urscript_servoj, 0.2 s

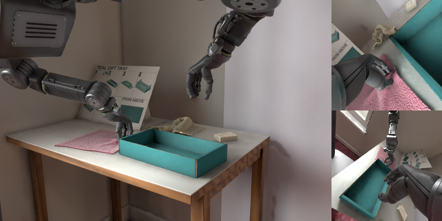R joints 64 78 -78 109 -66 59 115, 413 -288 954, 0 0 -100, 11 99 0, 32, tips 12 17 104, 17 62 105, 3 62 106, -11 62 102, -23 63 91. L joints 41 26 -84 97 7 -69 80, 463 40 760, 0 0 -100, -100 5 0, 18, tips 13 -27 104, 18 -56 105, 3 -59 105, -11 -53 102, -23 -55 92. Torso joints 768. Base. Camera -332 -656 1082, 82 53 -20, 54 -84 -1
servoj([1.1103, 1.3670, -1.3584, 1.8982, -1.1481, 1.0330, 2.0004]) # right
rq_move(153) # right
set_thumb([0.012, 0.017, 0.104]) # right
set_index([0.017, 0.062, 0.105]) # right
set_middle([0.003, 0.062, 0.106]) # right
set_ring([-0.011, 0.062, 0.102]) # right
set_little([-0.023, 0.063, 0.091]) # right
servoj([0.7173, 0.4620, -1.4746, 1.6888, 0.1242, -1.2061, 1.4007]) # left
rq_move(199) # left
set_thumb([0.013, -0.027, 0.104]) # left
set_index([0.018, -0.056, 0.105]) # left
set_middle([0.003, -0.059, 0.105]) # left
set_ring([-0.011, -0.053, 0.102]) # left
set_little([-0.023, -0.055, 0.092]) # left
set_torso([0.768])
set_base([0.000, 0.000, 0.0000])

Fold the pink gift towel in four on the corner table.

servoj([1.1104, 1.3675, -1.3584, 1.8993, -1.1485, 1.0328, 2.0010]) # right
rq_move(151) # right
set_thumb([0.013, 0.017, 0.104]) # right
servoj([0.7429, 0.5032, -1.4518, 1.7611, 0.1655, -1.2445, 1.3742]) # left
rq_move(196) # left
set_thumb([0.013, -0.026, 0.104]) # left
set_middle([0.003, -0.058, 0.105]) # left
set_little([-0.023, -0.054, 0.092]) # left
set_base([0.000, 0.000, -0.0003])
